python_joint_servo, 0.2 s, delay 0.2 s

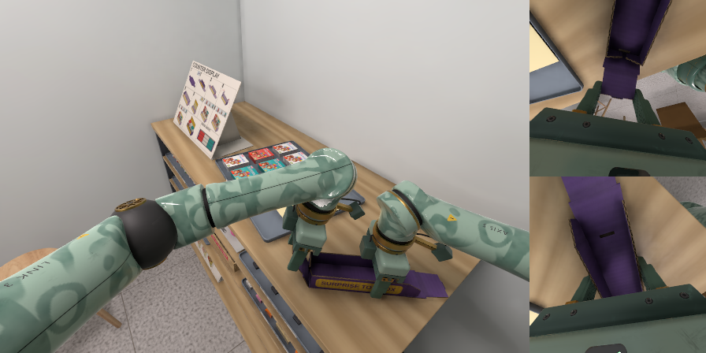R joints 75 38 -80 96 -142 106 115, 496 -188 14, 1 0 -100, -100 4 -1, 64. L joints 79 -2 -75 71 118 -142 35, 492 -11 76, -1 21 -98, -100 -3 1, 53. Torso joints 313. Base. Head 7 36. Camera 162 11 514, 80 10 -59, 12 -99 0
right.servo_j([1.307, 0.670, -1.393, 1.683, -2.484, 1.847, 2.014])
right.gripper.move(0.064)
left.servo_j([1.384, -0.032, -1.305, 1.248, 2.066, -2.474, 0.607])
left.gripper.move(0.053)
torso.move(0.313)
base.move(0.000, 0.000, 0.000)
head.move(0.121, 0.637)

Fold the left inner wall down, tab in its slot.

right.servo_j([1.306, 0.668, -1.389, 1.678, -2.477, 1.845, 2.009])
right.gripper.move(0.055)
left.servo_j([1.395, -0.117, -1.295, 1.153, 2.033, -2.455, 0.580])
left.gripper.move(0.047)
